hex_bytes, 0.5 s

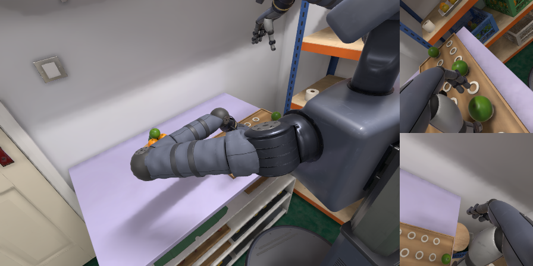R 219 253 844, 0 100 0, -38 0 92, 96, tips 15 -12 123, 21 106 124, 4 106 125, -13 107 122, -28 104 102. L 119 623 670, 0 100 1, -84 0 -54, 61, tips 15 -9 125, 24 -85 125, 6 -85 126, -10 -41 66, -21 -39 60. Base. Camera 706, -7 62 78, 99 11 0

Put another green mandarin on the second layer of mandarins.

80080080080080080000080080080080080080080080080080080080080080080080A8129E780081A8047328017A48007F78398008008397FD8008007F88097FD7F0800800800
